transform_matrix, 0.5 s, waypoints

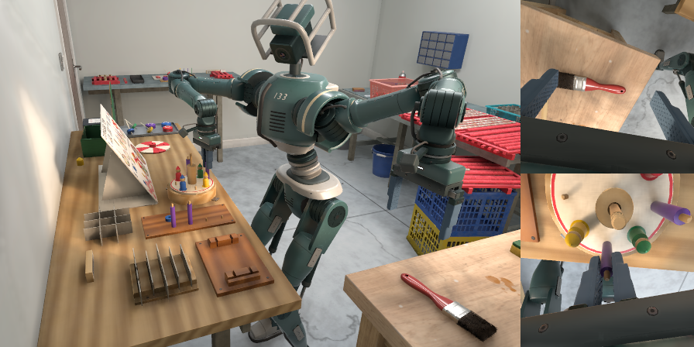R 297 -131 111, -1 0 -100, 19 -98 0, 13. L 197 670 285, 0 0 -100, 0 -100 0, 110. Base. Camera 776 1058 642, -47 -79 -40, -87 50 3
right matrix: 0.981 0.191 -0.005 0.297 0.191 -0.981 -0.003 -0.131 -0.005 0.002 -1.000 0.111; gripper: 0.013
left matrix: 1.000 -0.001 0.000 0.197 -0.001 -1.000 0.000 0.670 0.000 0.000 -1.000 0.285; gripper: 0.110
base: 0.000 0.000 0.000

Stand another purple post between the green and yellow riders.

right matrix: 0.982 0.191 -0.005 0.297 0.191 -0.982 -0.002 -0.131 -0.005 0.001 -1.000 0.103; gripper: 0.000
